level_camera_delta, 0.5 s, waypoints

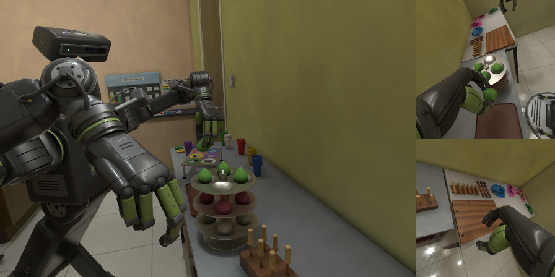R -91 207 321, 0 100 1, 84 0 -55, 43, tips 15 17 125, 24 76 125, 6 76 125, -10 40 66, -22 39 59. L -30 221 805, -18 98 -10, -49 0 87, 28, tips 15 -24 124, 24 -67 125, 7 -67 126, -10 -41 63, -21 -39 57. Base. Camera 479, -2 25 97, 100 7 0

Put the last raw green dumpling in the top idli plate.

R500501499500500500501t500501500i500500500m500500500r500500500l500500499 L542497330500486500485t500497500i500501500m500501499r500500500l500500500 B500500500
